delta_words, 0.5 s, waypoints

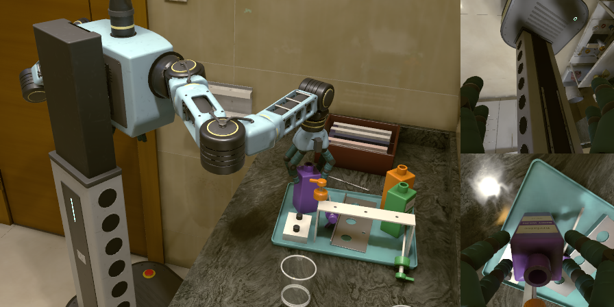R 206 711 1116, 0 100 0, 97 0 24, 57, tips 19 -37 131, 19 37 131, -19 37 131, -19 -37 131. L -354 853 1557, -3 83 -56, 96 -12 -24, 112, tips 19 66 131, 19 -66 131, -19 -66 131, -19 66 131. Base. Camera 1644, 1 51 86, 100 -1 0

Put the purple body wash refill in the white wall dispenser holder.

R right 0 close 26t500522495i500470492m500469492r500531492 L tipaway 0 B500500500
